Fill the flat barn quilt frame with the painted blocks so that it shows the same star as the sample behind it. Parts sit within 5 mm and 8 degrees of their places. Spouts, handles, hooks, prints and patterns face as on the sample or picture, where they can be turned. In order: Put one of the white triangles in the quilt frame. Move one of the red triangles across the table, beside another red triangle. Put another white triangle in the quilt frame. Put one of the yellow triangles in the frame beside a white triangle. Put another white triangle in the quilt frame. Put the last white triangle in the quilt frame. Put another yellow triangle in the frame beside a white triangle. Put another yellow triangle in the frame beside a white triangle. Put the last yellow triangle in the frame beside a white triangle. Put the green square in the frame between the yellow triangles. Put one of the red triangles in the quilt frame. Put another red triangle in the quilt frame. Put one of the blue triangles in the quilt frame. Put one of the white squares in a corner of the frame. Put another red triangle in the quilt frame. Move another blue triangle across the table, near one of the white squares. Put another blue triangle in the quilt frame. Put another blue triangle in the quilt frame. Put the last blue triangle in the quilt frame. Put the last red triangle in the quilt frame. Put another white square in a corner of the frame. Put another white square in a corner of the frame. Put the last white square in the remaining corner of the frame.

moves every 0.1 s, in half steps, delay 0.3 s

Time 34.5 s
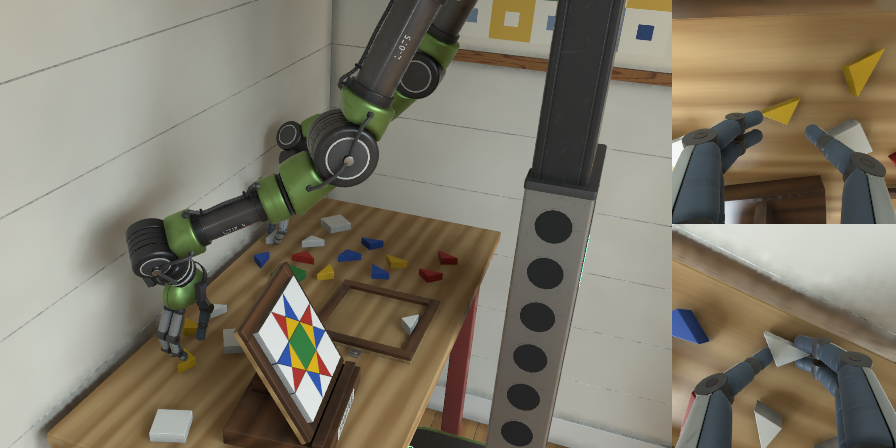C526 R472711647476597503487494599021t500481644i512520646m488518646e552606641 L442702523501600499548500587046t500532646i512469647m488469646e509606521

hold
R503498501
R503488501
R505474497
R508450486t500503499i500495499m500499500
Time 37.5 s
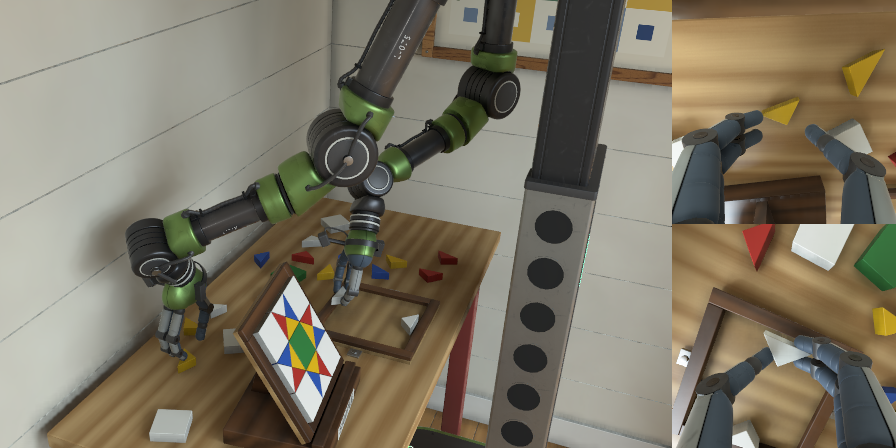C526 R513703568477597504489493599020t500481645i512520646m488518646e588614631 L442702523501600499548500587046t500532646i512469647m488469646e509606521

R502508503494496485500 L493514500
R500514504 L493522500
R499520503 L498524501
R502522503 L500526500
R501520502500498500500 L503526501t500495500i500504500m500504500
R499512503 L503520501t500488500i500512500m500512500
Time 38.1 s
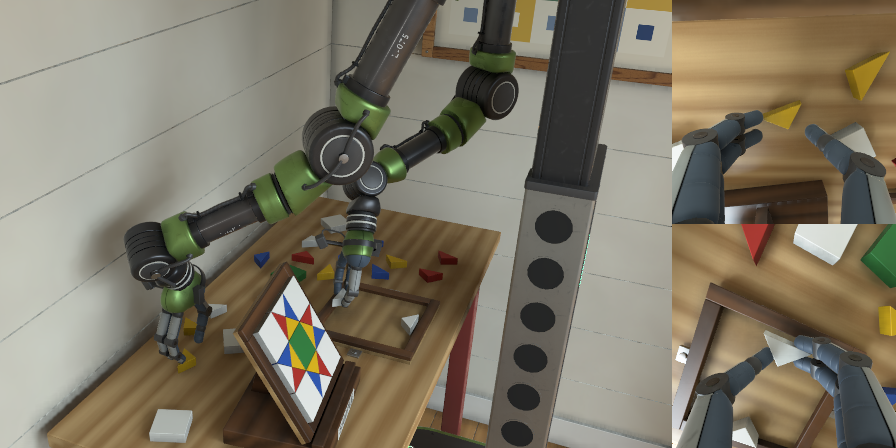C526 R513704568482598501487496599020t500481645i512520646m488518646e586614629 L441704523500600500548500587046t500532646i512469647m488469646e506605520

R497506502t500503499i500496499 L503512501t500487500i500512500
Rt500501500i500499500m500499500 L503506501t500488500i500512500m500512500
R499502503t500499500i500501500m500501500 Lt500497499i500502499m500502499
Rt500498500i500503500m500503500 Lt500495498i500503499m500503499
Rt500497500i500505501m500504500 Lt500494497i500504498
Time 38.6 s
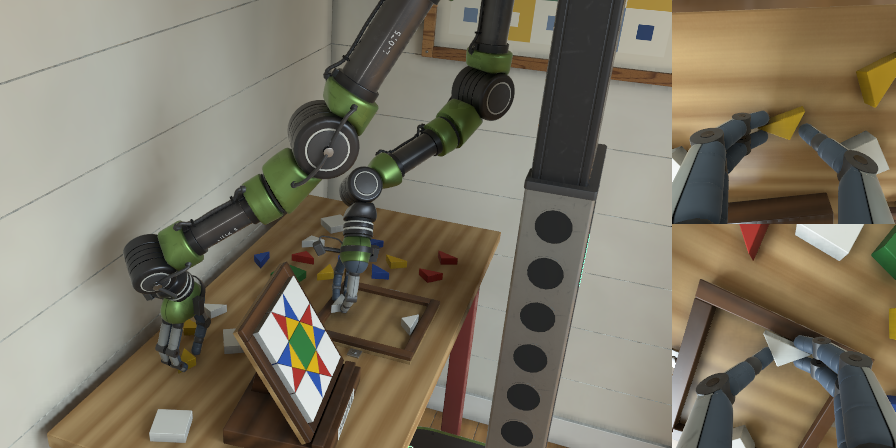C526 R512707569483599501486497599020t500481645i512519646m488518646e584614628 L441709522500600500548500587028t500523646i512477647m488477647e501602519

Rt500496500i500506501m500506500 Lt500493498i500505499m500504499
Rt500495500i500508501m500506500
Ri500508501m500506500 Lm500504499
Rt500498500i500508502m500503501
Ri500507502
